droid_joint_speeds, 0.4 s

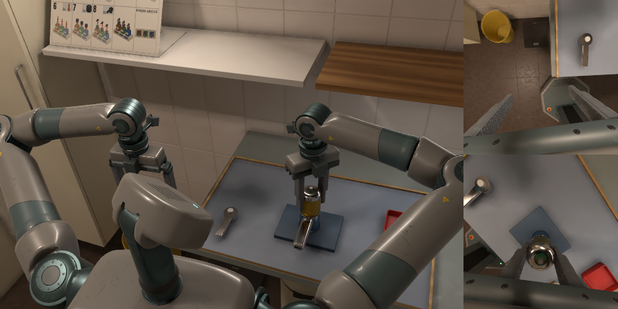R joints 107 41 -91 114 -74 94 -145, 532 -180 122, 0 0 -100, 62 -78 0, 53. L joints 113 51 -81 133 -62 99 -95, 401 227 175, 0 0 -100, 0 -100 0, 128. Torso joints 566. Camera -311 -288 965, 73 28 -62, 29 -95 -8

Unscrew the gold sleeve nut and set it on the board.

[0.26, -0.14, 0.10, -0.26, 0.26, 0.22, 0.09, 0.66, 0.00, 0.00, 0.00, 0.00, 0.00, 0.00, 0.00, 0.00, 0.000]
